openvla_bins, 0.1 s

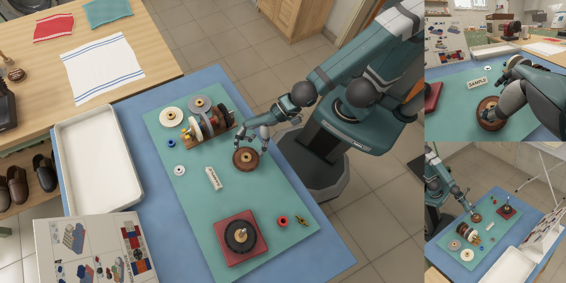R 121 24 759, -18 91 38, -95 -26 18, 45, tips 15 6 124, 15 87 125, 7 43 74. Base. Camera 1647, -4 -46 -89

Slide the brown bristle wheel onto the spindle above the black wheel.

129 125 134 127 130 130 117 128 128 128 128 128 128 128 128 128 128 128 128
